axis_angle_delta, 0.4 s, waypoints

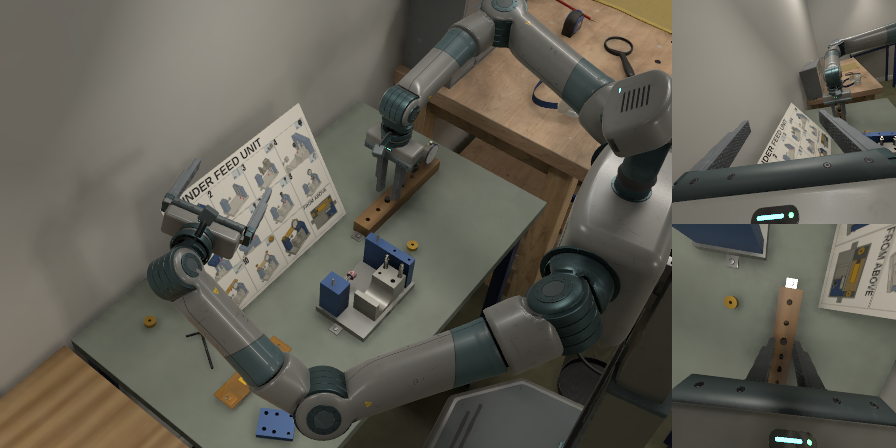R 550 -128 70, 0 0 -100, 99 -17 0, 33. L 697 286 393, 24 -96 -17, -95 -20 -23, 128. Camera 72 1131 1487, 28 -59 -76, -88 -48 4

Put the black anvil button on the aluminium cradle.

right position: -0.1 0.0 -2.3; rotation: -0.01 -0.12 0.99 0.1; gripper: 2.2
left position: 0.0 0.0 0.0; rotation: 0.64 -0.77 -0.04 0.1
